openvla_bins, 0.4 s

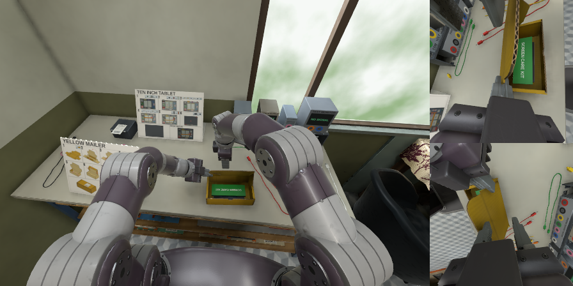R 46 72 725, 7 60 80, 8 -80 59, 47. L -26 139 794, 63 26 73, -9 96 -27, 4. Base. Camera 795, 0 -69 -72

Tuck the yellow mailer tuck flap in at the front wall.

123 129 128 128 128 128 126 128 128 128 128 128 128 0 128 128 128
